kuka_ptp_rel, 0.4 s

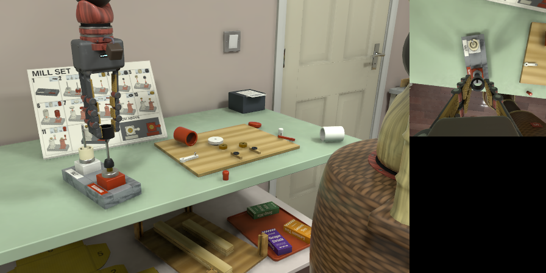R joints -37 19 25 85 -2 48 35, 532 370 1033, 6 0 -100, 7 -100 0, 33. Torso joints 267. Camera -176 615 1253, 77 -55 -33, -59 -81 -2

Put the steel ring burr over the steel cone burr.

PTP_REL {A1 0.07, A2 2.34, A3 2.07, A4 0.11, A5 -0.16, A6 -4.76, A7 0.22}
GRIP(30.3)
